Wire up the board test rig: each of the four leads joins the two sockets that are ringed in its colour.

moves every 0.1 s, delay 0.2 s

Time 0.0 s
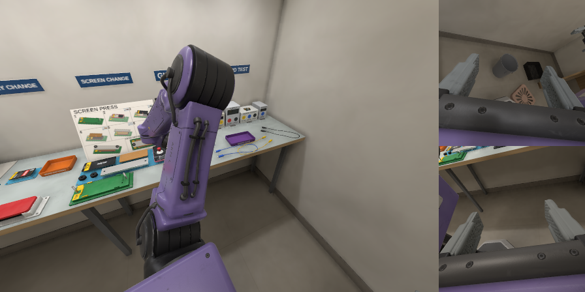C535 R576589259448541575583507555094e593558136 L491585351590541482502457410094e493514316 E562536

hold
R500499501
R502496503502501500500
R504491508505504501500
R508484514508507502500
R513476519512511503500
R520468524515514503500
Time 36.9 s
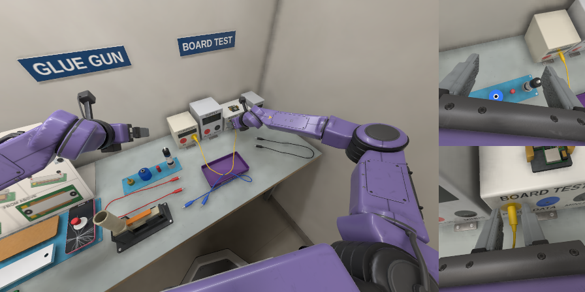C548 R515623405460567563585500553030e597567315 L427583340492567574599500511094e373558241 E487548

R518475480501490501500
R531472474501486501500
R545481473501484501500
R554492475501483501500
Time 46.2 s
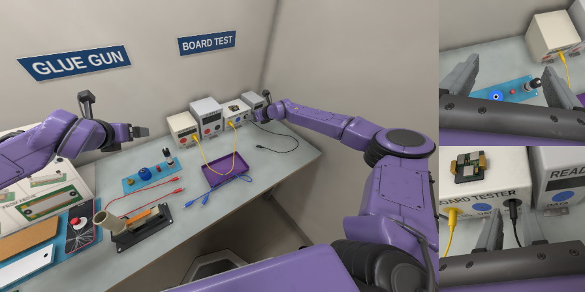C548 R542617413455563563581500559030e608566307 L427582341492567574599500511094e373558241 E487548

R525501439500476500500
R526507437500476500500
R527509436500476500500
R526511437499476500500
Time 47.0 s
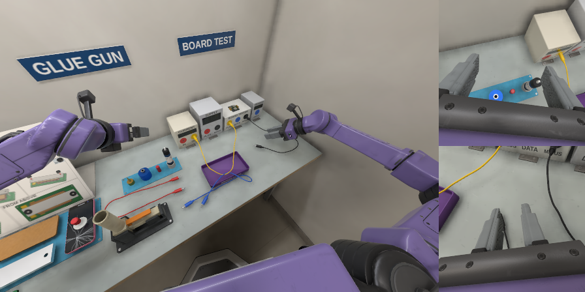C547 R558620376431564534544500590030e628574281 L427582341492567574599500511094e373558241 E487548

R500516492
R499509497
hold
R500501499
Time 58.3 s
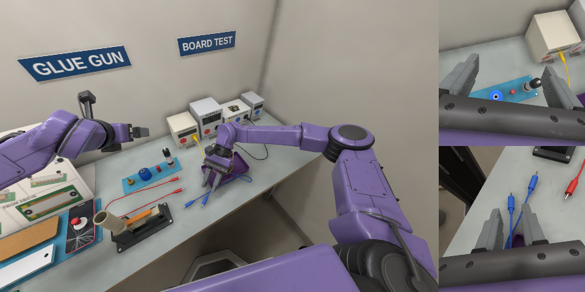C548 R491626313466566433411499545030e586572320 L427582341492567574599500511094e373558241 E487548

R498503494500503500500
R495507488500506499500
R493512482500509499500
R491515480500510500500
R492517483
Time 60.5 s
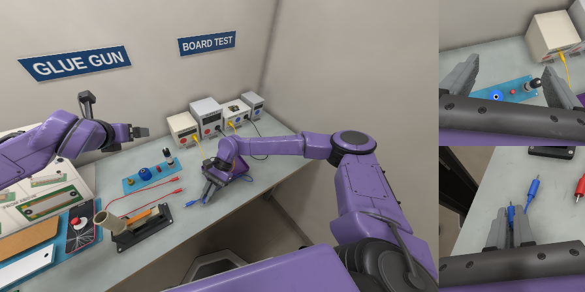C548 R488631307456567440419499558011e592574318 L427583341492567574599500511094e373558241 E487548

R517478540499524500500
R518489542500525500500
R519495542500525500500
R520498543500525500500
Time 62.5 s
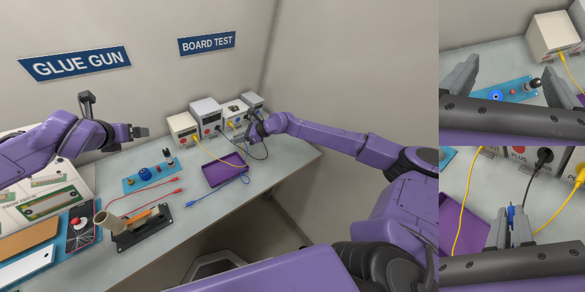C548 R519620374431566530540500592011e616570300 L427582341492567574599500511094e373558241 E487548

R525499543500526500500
R525499542501525500500
R523500539500523500500
R517502537500521500500
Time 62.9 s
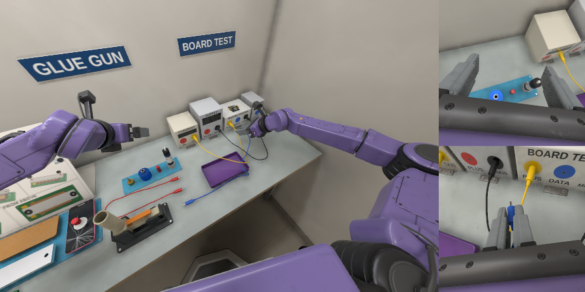C548 R527620388442567547564500577011e614568302 L427582341492567574599500511094e373558241 E487548

R510506535500519500500
R502509530500515500500
R496512525500511500500
R495509516
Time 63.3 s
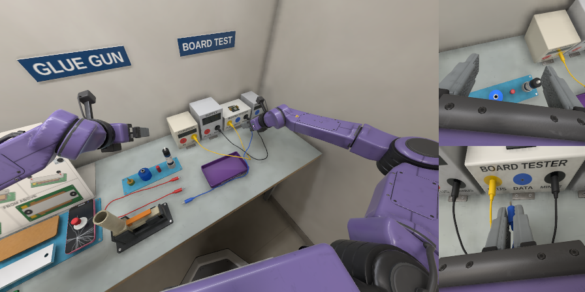C547 R532621400454567559579500561011e610567306 L427582341492567574599500511094e373558241 E487548

hold
R499502503
R500500501501501500500
hold
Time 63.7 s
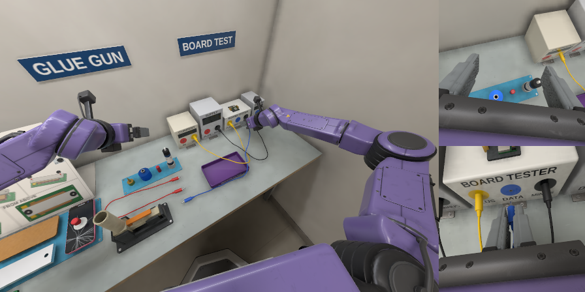C548 R531623405459567562584501555011e606567309 L427583341492567574599500511094e373558241 E487548

hold
hold
hold
R500500500501500501500
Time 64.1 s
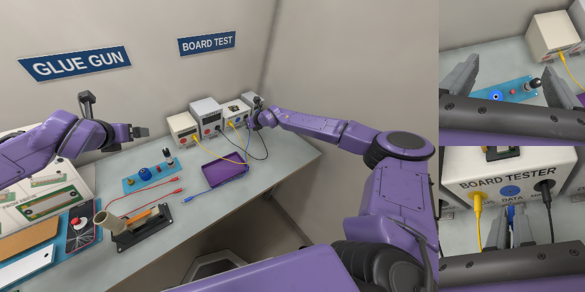C548 R531623406459566563584500554011e606567309 L427582341492567574599500511094e373558241 E487548

R500499501503501502500
R500499501505501503500
R499499501506501504500
R499499501507501504500
R499500502507501504500
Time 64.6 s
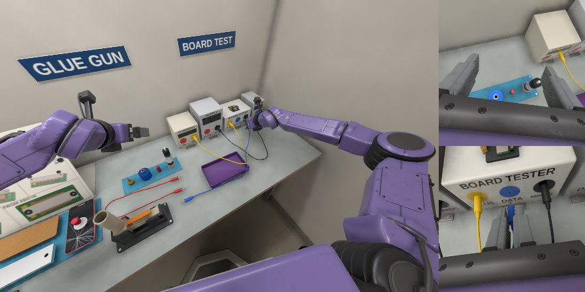C548 R531623406458563565584500554011e607568308 L427582341492567574599500511094e373558241 E487548

R497500504
R495499507503500502500
R494499510502500501500
R494499511
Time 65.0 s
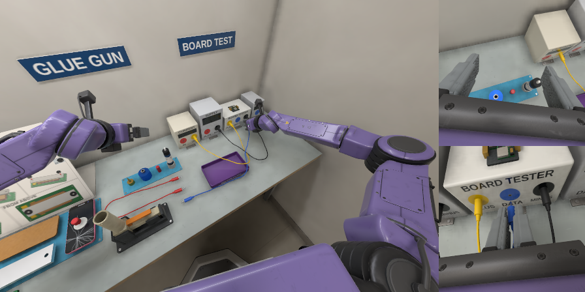C547 R530623407457557570585500553011e607570308 L427582341492567574599500511094e373558241 E487548

R496500508
hold
hold
hold
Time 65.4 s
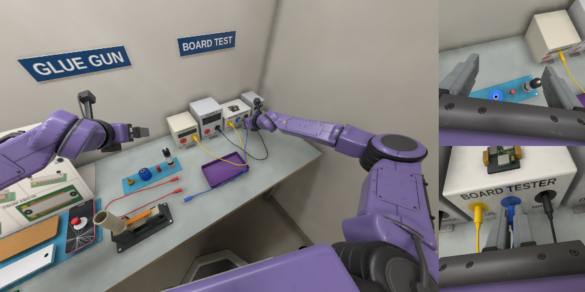C547 R528623410456556570585500553011e605570310 L427582341492567574599500511094e373558241 E487548

hold
R498500503
R497500504
R495500507
R493500510
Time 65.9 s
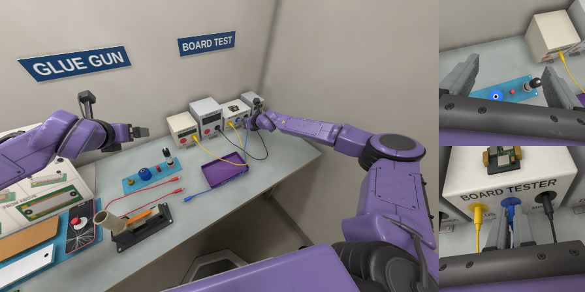C547 R528623410456556570585500553011e605570310 L427582341492567574599500511094e373558241 E487548

R492500513
R491500515
R490500515
L497503503
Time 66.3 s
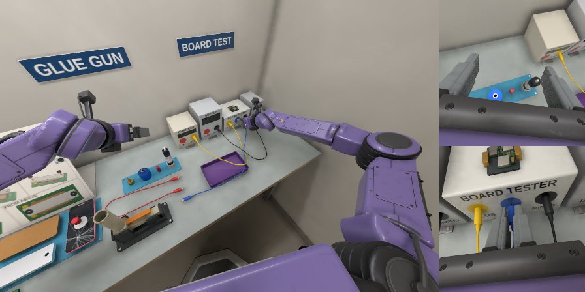C547 R527623412457557570585500553012e603570313 L427582341492566574599500511094e372559242 E487548

R494500510
R496500506
R497499504
R498499502
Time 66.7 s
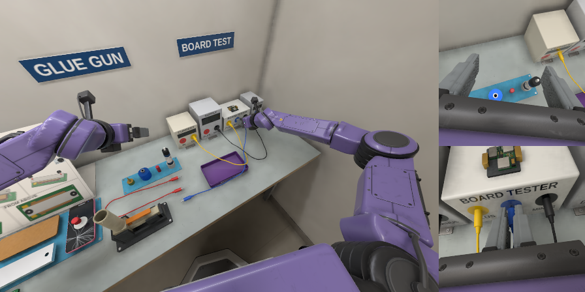C547 R527623412457557570585500553011e602570313 L427582341492566574599500511094e372559242 E487548

R499499501 L499501502
L500501501
hold
R499499502 L501500501
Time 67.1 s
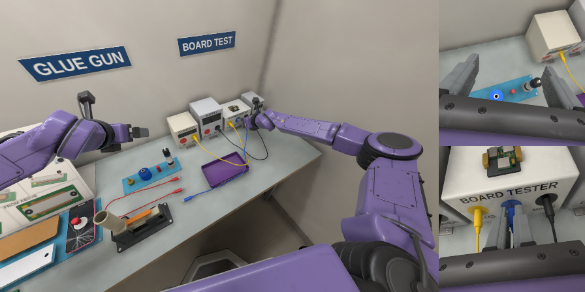C547 R528623411457557570585500552011e604570311 L427582341492567574599500511094e373559241 E487548

hold
L500500501
hold
R499499502
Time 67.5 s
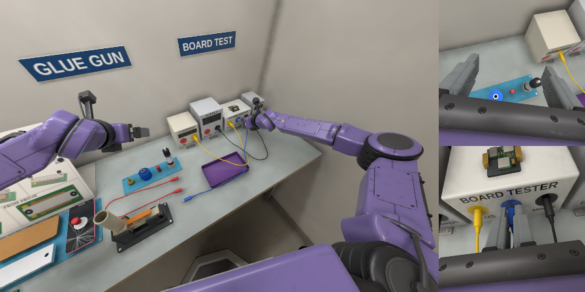C547 R528623411457556570585500553011e604570311 L428582341492567574599500511094e373558241 E487548

R498500504500500500500
R496500506 L499500500
R495500507
hold
hold
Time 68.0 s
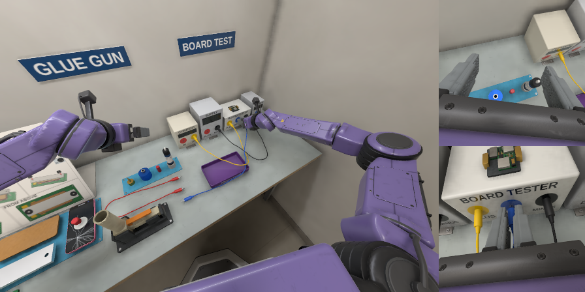C547 R527623411456557570585500553011e603570312 L427582341492567574599500511094e373558242 E487548

R498500505
R498500503
L498502501
R498500503
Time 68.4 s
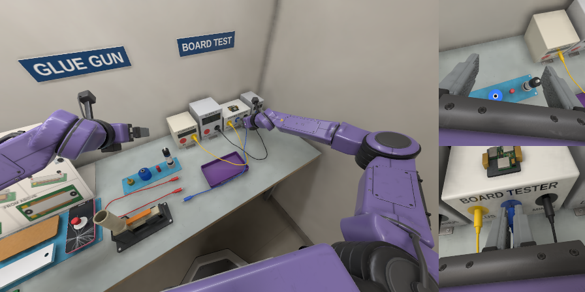C547 R527623411457557570585500553011e603570312 L427582341492567574599500511094e373558242 E487548

R499500503 L499501501
hold
hold
hold
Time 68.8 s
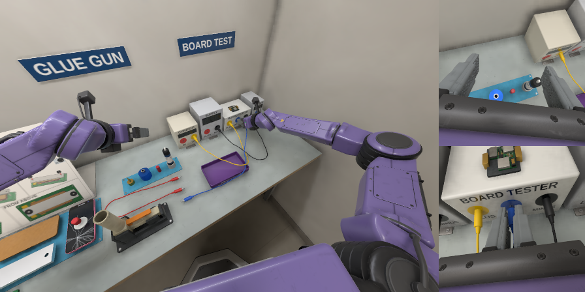C547 R528623411457557570585500553011e604570311 L427582341492567574599500511094e373559241 E487548

R499500502501500500510
R500500501
R500500500
R501500498500500500500
L501499499
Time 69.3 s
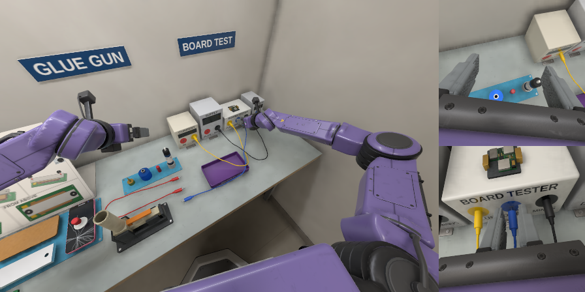C548 R528623411457556570585500553021e604570311 L427583341492567574599500511094e373558241 E487548

hold
R500500500
hold
hold
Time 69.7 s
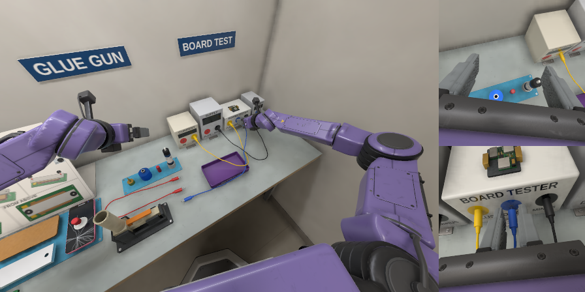C547 R528623411457556570585500553021e604570311 L427582341492567574599500511094e373558241 E487548

hold
R507508487
R513515477500501500500
R513516477
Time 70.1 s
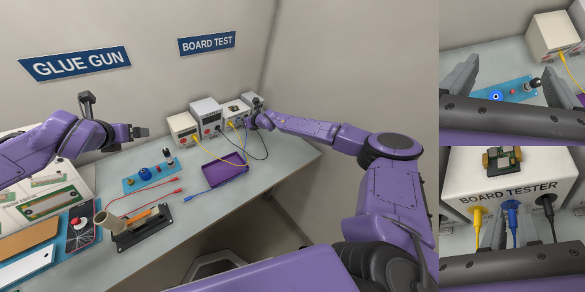C548 R528623410457556570585500553021e605570310 L427583341492567574599500511094e373558241 E487548

R508509485
R503504494
hold
hold
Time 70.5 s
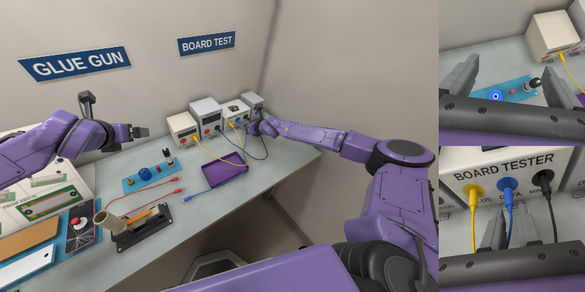C547 R531627404457556571586500552021e609572307 L427582341492567574599500511094e373558241 E487548

R500500500500500500478
hold
R500500500
hold
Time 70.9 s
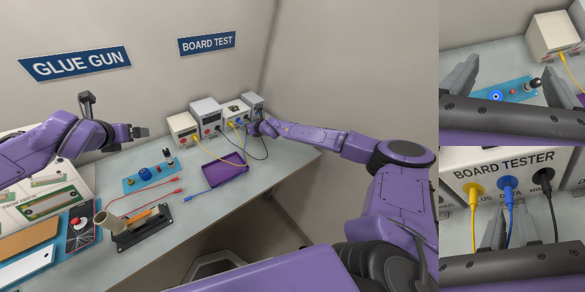C547 R531628404457556571586500552006e609572307 L427582341492567574599500511094e373558241 E487548

R499500501
R496500506
R492501512
R490500514
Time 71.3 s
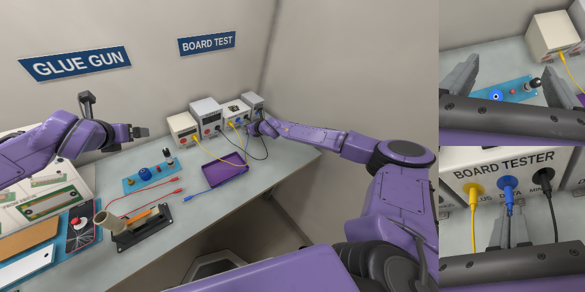C547 R531628405457557571586500552006e609572307 L427582341492567574599500511094e373558241 E487548

R490501512
R493499512
R493500512 L498502502
R493499511
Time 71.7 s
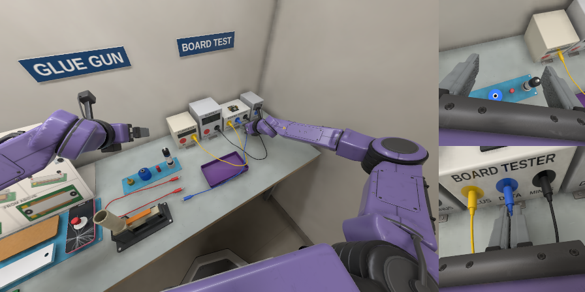C547 R530628407458557570586500551006e606572310 L427582341492566574599500511094e372559242 E487548

R492499510
R492500510
R494503508 L498502503
R497502504
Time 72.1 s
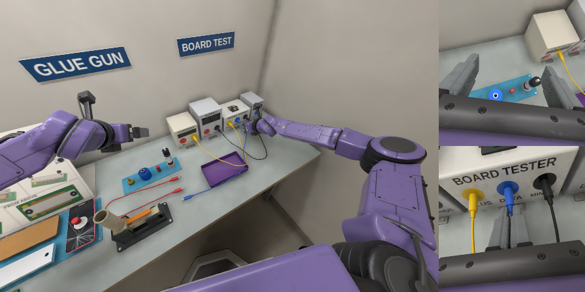C547 R529628408458557571586500551006e606572310 L427582341492567574599500511094e372559242 E487548

R499501502 L499502503
R501501499
R502500497
hold
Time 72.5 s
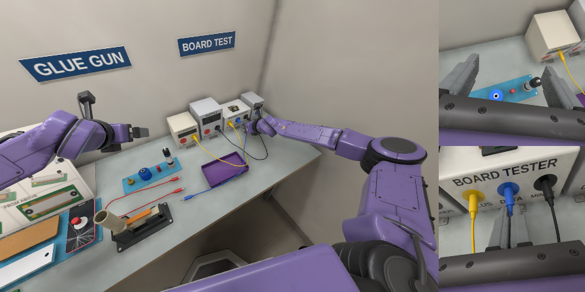C547 R530627407458556571586500551006e607572309 L427582341492567574599500511094e373558241 E487548

R502500497 L501499500
R502500497
hold
hold
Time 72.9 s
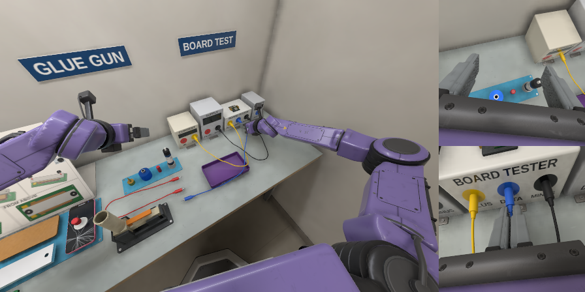C548 R531627406457556571586500552006e608572308 L428583341492567574599500511094e373558241 E487548

hold
R502501499499500500524
R501501500
R499499500500500500500 L500500499
